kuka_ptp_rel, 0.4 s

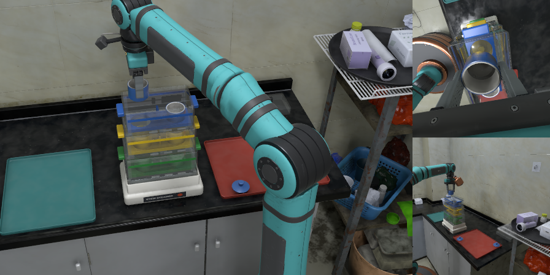R joints -50 -1 86 0 95 117, 433 441 1108, 0 0 -100, 92 39 0, 55. Base. Camera -653 77 1893, 75 12 -65, 18 -98 2

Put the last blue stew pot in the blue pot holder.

PTP_REL {A1 0.06, A2 -0.59, A3 5.31, A4 0.00, A5 -4.71, A6 -0.07}
GRIP(45.2)
